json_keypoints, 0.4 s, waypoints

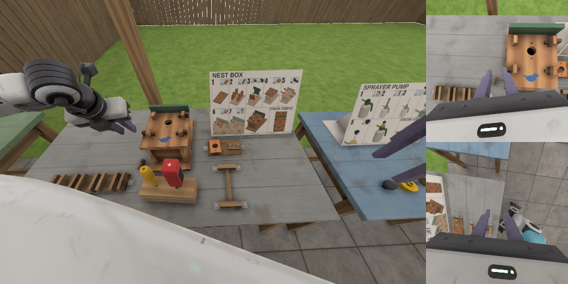R 369 -264 327, 0 0 -100, -95 -32 0, 40. L 383 413 197, 38 21 -90, 51 -86 1, 30. Base. Head 17 52. Camera 142 22 563, 59 18 -78, 29 -96 0
{"right": {"points": [369.3, -264.7, 447.2, 397.5, -254.6, 327.1, 340.3, -273.7, 327.2]}, "left": {"points": [337.9, 387.2, 305.0, 395.7, 391.4, 197.0, 370.5, 434.3, 196.7]}, "base": [0.0, 0.0, 0.000], "head": [0.299, 0.902]}

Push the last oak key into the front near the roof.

{"right": {"points": [369.0, -264.3, 447.2, 397.3, -254.3, 327.2, 340.0, -273.4, 327.3]}, "left": {"points": [313.0, 406.6, 283.2, 379.9, 392.1, 181.6, 371.7, 441.2, 181.4]}, "head": [0.298, 0.902]}
